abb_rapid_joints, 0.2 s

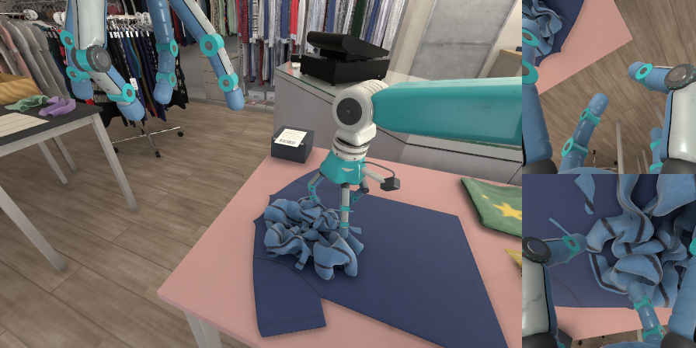R joints 59 16 -63 51 58 -73 -46, 548 -118 872, 8 1 -100, -1 100 1, 55, tips 0 -34 123, 96 0 109, 0 34 123, -96 0 108. L joints 76 43 -59 118 90 -101 83, 367 123 1142, 1 1 -100, -100 9 -1, 28, tips 0 31 123, 76 0 122, 0 -10 123, -75 0 122. Torso joints 590. Base. Head 5 35. Camera 164 8 1202, 81 7 -58, 9 -100 0
T_ROB_R: MoveAbsJ [58.6,15.9,-62.7,51.3,58.0,-73.4,-45.9], vmax, fine, tool0;
T_ROB_R: g_MoveTo 55.2;
T_ROB_R: Set_thumb [0.0,-34.2,123.0];
T_ROB_R: Set_index [96.2,0.0,108.6];
T_ROB_R: Set_middle [0.0,34.4,123.5];
T_ROB_R: Set_ring [-96.4,0.0,108.4];
T_ROB_L: MoveAbsJ [75.9,43.0,-58.5,117.8,89.6,-101.3,83.0], vmax, fine, tool0;
T_ROB_L: g_MoveTo 28.2;
T_ROB_L: Set_thumb [0.0,31.5,122.8];
T_ROB_L: Set_index [75.6,0.0,121.7];
T_ROB_L: Set_middle [0.0,-10.1,123.0];
T_ROB_L: Set_ring [-75.2,0.0,121.7];
Set_torso [590.5];
Set_base [0.0,0.0,0.0];
Set_head [5.0,35.0];

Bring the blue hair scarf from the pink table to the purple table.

T_ROB_R: MoveAbsJ [57.9,15.8,-62.9,52.7,57.1,-73.6,-43.2], vmax, fine, tool0;
T_ROB_R: g_MoveTo 56.2;
T_ROB_R: Set_thumb [0.0,-34.6,122.9];
T_ROB_R: Set_index [96.3,0.0,108.3];
T_ROB_R: Set_middle [0.0,35.0,123.4];
T_ROB_R: Set_ring [-96.6,0.0,108.1];
T_ROB_L: g_MoveTo 28.4;
T_ROB_L: Set_thumb [0.0,30.8,123.3];
T_ROB_L: Set_index [75.8,0.0,121.8];
T_ROB_L: Set_middle [0.0,-9.6,123.1];
T_ROB_L: Set_ring [-75.9,0.0,121.6];
Set_base [-0.2,0.0,0.0];
Set_head [5.1,35.0];
